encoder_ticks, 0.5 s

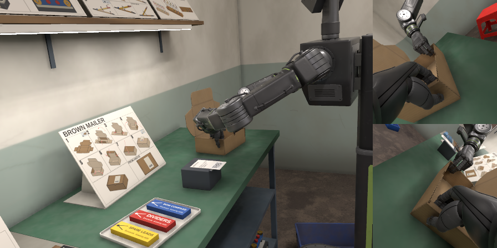R joints 70 41 -93 88 106 -48 -56, 499 -103 45, 1 -1 -100, 2 100 -1, 4, tips 12 29 104, 18 45 103, 4 45 102, -9 37 46, -19 35 43. L joints 55 48 -76 92 107 -44 -58, 492 117 55, 3 -20 -98, -16 97 -20, 12, tips 13 -27 104, 19 -50 104, 5 -53 104, -8 -36 48, -18 -35 43. Torso joints 739. Base. Camera -210 1387 517, 55 -80 -24, -83 -54 -9
2845,2518,989,3044,3254,1507,1408,4,12,29,104,18,45,103,4,45,102,-9,37,46,-19,35,43,2678,2599,1185,3099,3270,1543,1386,12,13,-27,104,19,-50,104,5,-53,104,-8,-36,48,-18,-35,43,739,0,0,2048

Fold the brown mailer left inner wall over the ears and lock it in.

2827,2512,992,3023,3270,1509,1393,0,17,63,85,17,35,98,5,37,97,-8,36,47,-18,35,44,2690,2580,1171,3080,3252,1522,1388,0,15,-35,102,19,-45,104,5,-49,103,-8,-36,48,-18,-35,43,738,0,0,2048
